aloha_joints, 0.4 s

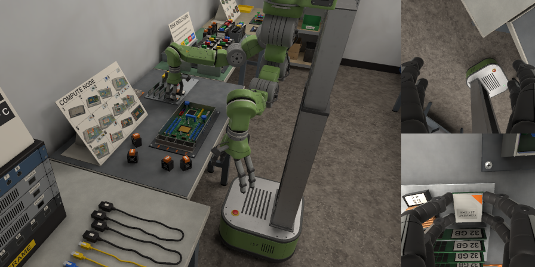R joints -17 29 12 55 140 119 68, 585 -41 27, 0 0 -100, 2 100 0, 39, tips 18 -27 146, 18 28 146, -18 28 146, -18 -27 146. L joints 86 -17 82 50 67 -156 126, 115 607 179, 0 0 -100, 81 -58 0, 126, tips 18 74 147, 18 -74 147, -18 -74 147, -18 74 147. Torso joints 743. Base. Camera -8 1360 863, 24 -78 -58, -94 -33 4
[1.493, -0.292, 1.435, 0.878, 1.175, -2.724, 2.200, 1.00, 0.018, 0.074, 0.147, 0.018, -0.074, 0.147, -0.018, -0.074, 0.147, -0.018, 0.074, 0.147, -0.299, 0.513, 0.206, 0.964, 2.438, 2.079, 1.185, 0.31, 0.018, -0.027, 0.146, 0.018, 0.028, 0.146, -0.018, 0.028, 0.146, -0.018, -0.027, 0.146, 0.743, 0.000, 0.000, 0.000]

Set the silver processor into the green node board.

[1.493, -0.292, 1.434, 0.878, 1.175, -2.724, 2.200, 1.00, 0.018, 0.074, 0.147, 0.018, -0.074, 0.147, -0.018, -0.074, 0.147, -0.018, 0.074, 0.147, -0.297, 0.495, 0.248, 0.988, 2.395, 2.153, 1.141, 0.20, 0.018, -0.026, 0.146, 0.018, 0.025, 0.146, -0.018, 0.026, 0.146, -0.018, -0.025, 0.146, 0.743, 0.000, 0.000, 0.000]
